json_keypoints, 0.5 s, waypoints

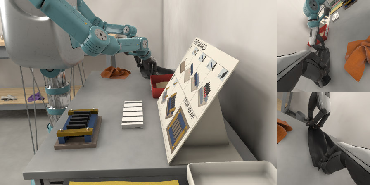R 493 62 14, 0 0 -100, 63 78 0, 0, tips 13 45 123, 21 43 123, 4 46 124. L 435 207 47, 0 0 -100, -58 82 0, 0, tips 13 -48 120, 22 -47 123, 4 -54 125. Base. Camera 428 -1217 383, 0 94 -34, 100 -1 -3
{"right": {"points": [493.2, 61.0, 133.8, 487.1, 53.7, 13.8, 499.6, 69.3, 13.9], "thumb": [12.8, 45.4, 122.6], "index": [20.8, 43.5, 123.2], "middle": [4.4, 46.2, 124.1]}, "left": {"points": [434.4, 207.3, 166.6, 428.8, 215.3, 46.6, 440.3, 199.0, 46.6], "thumb": [13.2, -48.1, 120.0], "index": [21.8, -47.2, 122.8], "middle": [4.2, -54.4, 125.2]}, "base": [0.0, 0.0, 0.000]}

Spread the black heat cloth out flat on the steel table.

{"right": {"points": [491.3, 59.0, 144.2, 485.2, 51.6, 24.2, 497.6, 67.3, 24.3], "thumb": [19.0, 71.9, 108.7], "index": [18.2, 25.7, 113.1], "middle": [5.0, 37.1, 118.8]}, "left": {"points": [439.0, 208.6, 174.0, 433.5, 216.6, 54.0, 444.9, 200.2, 54.0], "thumb": [18.6, -67.0, 110.0], "index": [19.1, -34.0, 115.5], "middle": [4.7, -43.4, 119.6]}, "base": [0.0, -0.3, 0.000]}
